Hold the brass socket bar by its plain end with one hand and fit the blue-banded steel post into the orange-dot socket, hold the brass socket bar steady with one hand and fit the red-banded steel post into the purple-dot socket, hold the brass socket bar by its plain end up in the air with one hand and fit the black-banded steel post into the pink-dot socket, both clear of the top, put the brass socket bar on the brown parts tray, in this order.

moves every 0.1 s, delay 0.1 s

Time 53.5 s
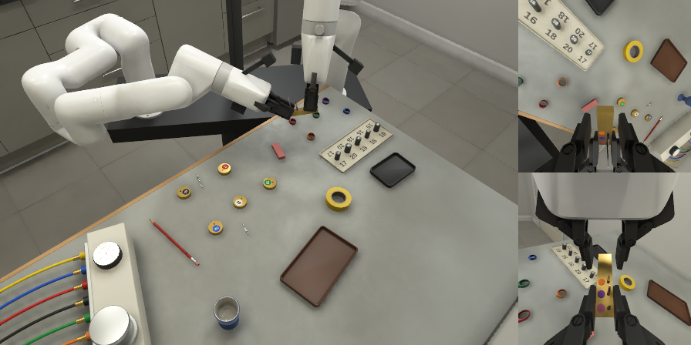C551 R515648422590534474486467407022e362651437 L529643422497594467486467407037e570577541

L501502499
L500500499499500500463
L500500500
L500500501500500500500
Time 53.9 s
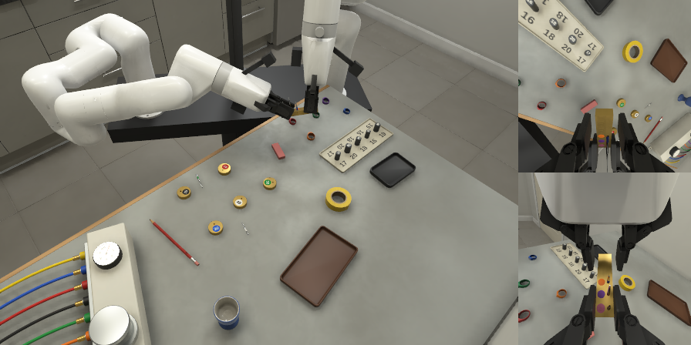C551 R515648422590534474486467407022e362651437 L529644421497594467486467407031e569577540

hold
hold
hold
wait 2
R500500500500500500522
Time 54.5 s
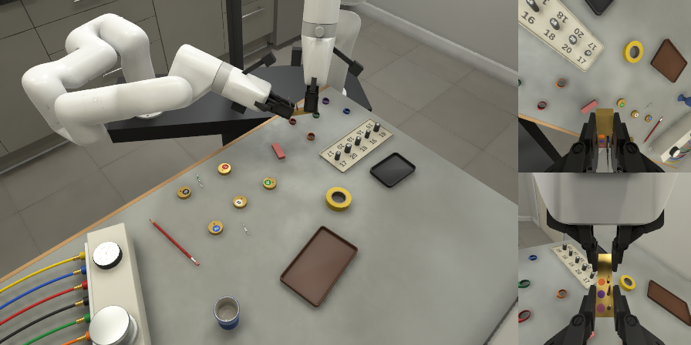C551 R515648422590534474486467407022e362651437 L529644421497594467486467407022e570577540

hold
hold
hold
R498500501
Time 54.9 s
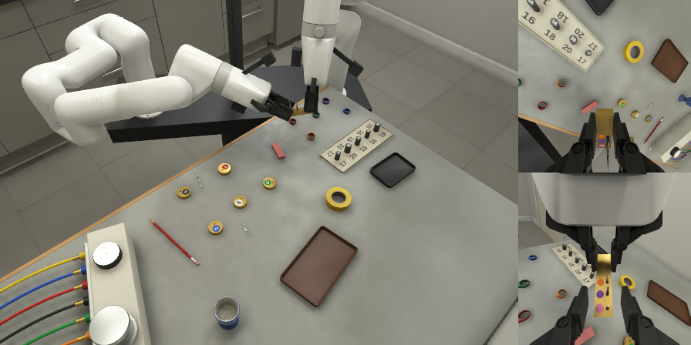C551 R515648422590534474486467407044e362651437 L529644421497594467486467407022e570577540

R494498502
R488495503
R481492505
R474489507e476497517 L500500497500499501500
